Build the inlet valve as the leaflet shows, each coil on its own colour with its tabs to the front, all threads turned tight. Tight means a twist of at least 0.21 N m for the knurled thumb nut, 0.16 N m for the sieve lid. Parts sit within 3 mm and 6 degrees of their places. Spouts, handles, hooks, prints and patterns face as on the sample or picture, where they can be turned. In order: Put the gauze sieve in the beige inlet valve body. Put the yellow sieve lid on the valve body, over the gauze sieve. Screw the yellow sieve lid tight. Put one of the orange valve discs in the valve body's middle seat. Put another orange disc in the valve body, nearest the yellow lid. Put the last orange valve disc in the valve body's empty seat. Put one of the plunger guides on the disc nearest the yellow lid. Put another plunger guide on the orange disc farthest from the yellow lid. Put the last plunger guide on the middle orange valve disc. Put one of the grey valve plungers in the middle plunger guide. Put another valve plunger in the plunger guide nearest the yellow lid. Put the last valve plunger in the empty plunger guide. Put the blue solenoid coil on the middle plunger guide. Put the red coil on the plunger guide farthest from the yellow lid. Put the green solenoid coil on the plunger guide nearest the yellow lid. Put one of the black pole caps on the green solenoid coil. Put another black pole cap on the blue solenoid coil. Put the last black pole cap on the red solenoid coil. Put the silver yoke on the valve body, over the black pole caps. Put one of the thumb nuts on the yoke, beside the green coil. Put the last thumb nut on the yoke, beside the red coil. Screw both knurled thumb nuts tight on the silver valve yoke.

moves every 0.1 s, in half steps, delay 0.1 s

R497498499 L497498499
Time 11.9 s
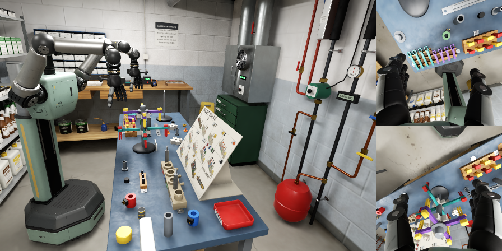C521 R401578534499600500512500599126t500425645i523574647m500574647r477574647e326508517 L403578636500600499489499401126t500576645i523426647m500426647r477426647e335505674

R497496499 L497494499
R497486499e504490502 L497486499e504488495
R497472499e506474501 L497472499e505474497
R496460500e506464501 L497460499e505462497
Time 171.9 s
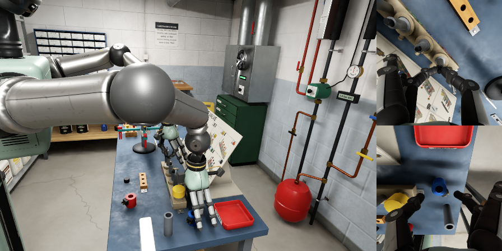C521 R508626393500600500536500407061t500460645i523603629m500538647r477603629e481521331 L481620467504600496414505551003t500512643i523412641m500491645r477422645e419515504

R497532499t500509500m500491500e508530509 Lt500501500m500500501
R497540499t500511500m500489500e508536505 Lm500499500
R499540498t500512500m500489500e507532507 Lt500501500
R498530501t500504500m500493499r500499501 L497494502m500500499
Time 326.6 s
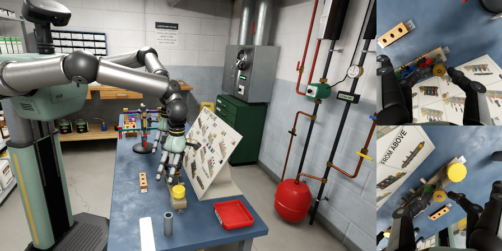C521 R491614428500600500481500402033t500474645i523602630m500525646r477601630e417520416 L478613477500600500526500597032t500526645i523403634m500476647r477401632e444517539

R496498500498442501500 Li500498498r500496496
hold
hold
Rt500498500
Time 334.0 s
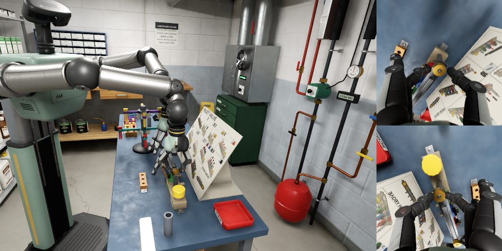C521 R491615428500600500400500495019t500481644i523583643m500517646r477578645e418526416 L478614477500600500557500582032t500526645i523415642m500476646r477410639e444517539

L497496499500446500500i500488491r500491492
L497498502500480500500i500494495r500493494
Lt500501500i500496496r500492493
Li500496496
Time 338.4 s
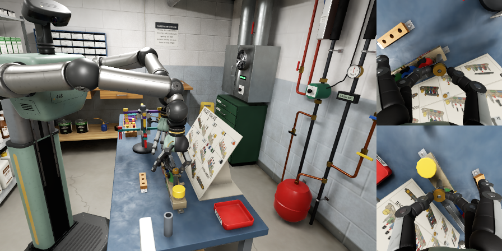C521 R491614428500600500402500521019t500481644i523583643m500518646r477578645e418526415 L478614477500600500526500596032t500525644i523401632m500476646r477401632e444518539

hold
Lt500496500i500499499m500502501r500499499
L497498502500502500500t500494500m500504501
L497498502500504500500
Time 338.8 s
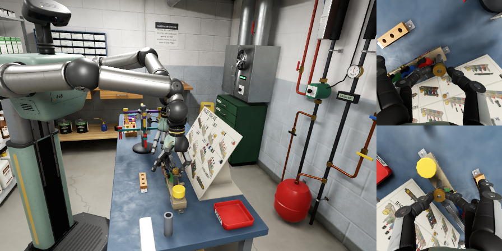C521 R491614428500600500402500521019t500481644i523583643m500518646r477578645e418526415 L478614477500600500526500596031t500524645i523398629m500476647r477398630e444518539

L497498502500508500500t500498499m500502499
L498498501500532500500t500494498i500502502m500509497r500502502
L497498499500570500500t500490496i500506505m500515494r500506505e493482485
L498498501500594500500t500486495m500520492
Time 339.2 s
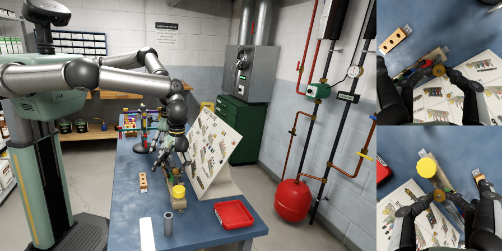C521 R491614428500600500402500521019t500481644i523583643m500518646r477578645e418526415 L478614477500600500544500590023t500521645i523398630m500480646r477398630e444517539

L497498502500600500500t500485494i500506505m500522491r500506505
L497496502500602500500i500506505r500506505
L497498502500602500500i500506505m500521492r500507505e488474481
L497498502500602500500t500486495i500507505m500520492r500507505
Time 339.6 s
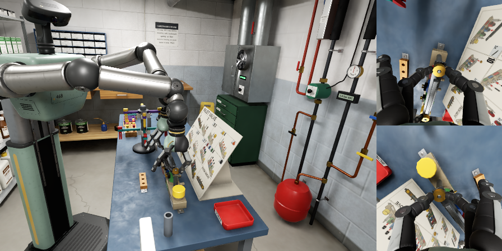C521 R491614428500600500402500521019t500481644i523583643m500518646r477578645e418526415 L478614477500600500597500525021t500520644i523406636m500481646r477407637e441510537

L497496502501604502500i500506504r500507504e495494489
L497498502501578502500r500507504
L497498502500536500500i500504502m500519493
Lt500487495i500504502m500518493r500506503
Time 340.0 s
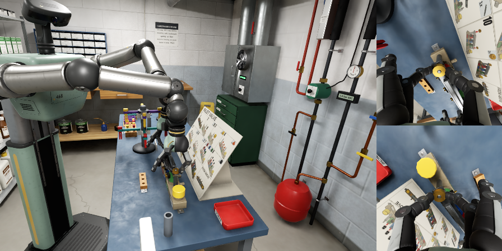C521 R491614428500600500402500521019t500481644i523583643m500518646r477578645e418526415 L478614477500600500596500471021t500520644i523412640m500481646r477414641e440508535

Li500504502r500505503
L497498502500500500500t500487496i500505502r500505502
Li500505502m500517494
Lt500488496i500505502
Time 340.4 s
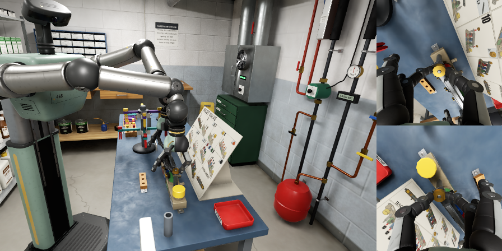C521 R491614428500600500402500521019t500481644i523583643m500518646r477578645e418526415 L478614477500600500595500470021t500520645i523419643m500481646r477421644e440508535

L497498502500498500500t500494498i500500501m500509497
Lt500500499i500497499m500501500r500498500
L497498502500490500500t500501500m500499500
L497498502500478500500r500499500
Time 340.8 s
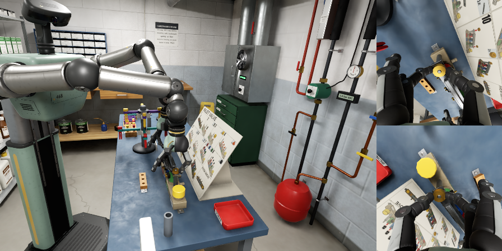C521 R491614428500600500402500521019t500481644i523583643m500518646r477578645e418526415 L478614477500600500596500473024t500522645i523418643m500480646r477419644e440508536

L497498499500456500500t500500499m500499500
L497498499499428498500t500501500m500499500
L497498499499408498500t500503500m500497500
L497498502499406498500
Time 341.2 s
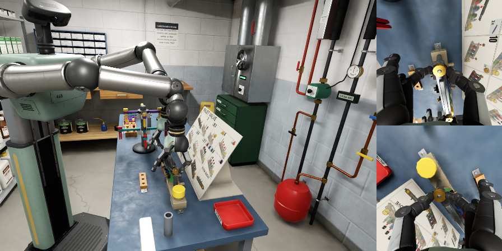C521 R491614428500600500402500521019t500481644i523583643m500518646r477578645e418526415 L478614477500600500599500513026t500523644i523417643m500479646r477420644e441511537

L497498502500404500500t500503500e507522500
L497498499500404500500i500494497r500494496
L497496499501404497500t500501500i500488492m500499500r500488493
L497498502501404497500i500488492m500499500r500484489e503514498
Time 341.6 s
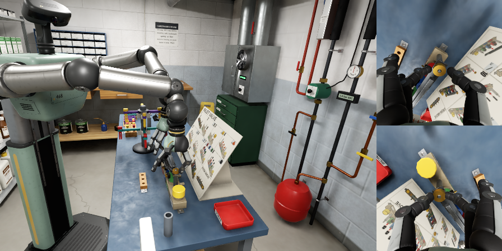C521 R491614428500600500402500521019t500481644i523583643m500518646r477578645e418526415 L478614477500600500557500582031t500526645i523412640m500477646r477415642e444517539

L498498501500428500500i500490493m500499500r500487491
L497498499500464500500i500491493r500489492e499502491
Li500494495m500499500
L497498502i500496496r500496496
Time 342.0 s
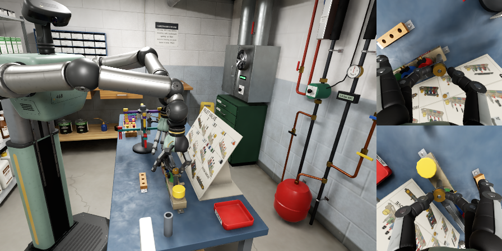C521 R491614428500600500402500521019t500481644i523583643m500518646r477578645e418526415 L478614477500600500526499596032t500526645i523400632m500476646r477399631e444517539

Li500497497
Lt500497500m500503500r500499499
L498498501498502501500t500496500m500504500
L498498501498504501500t500496500m500504500
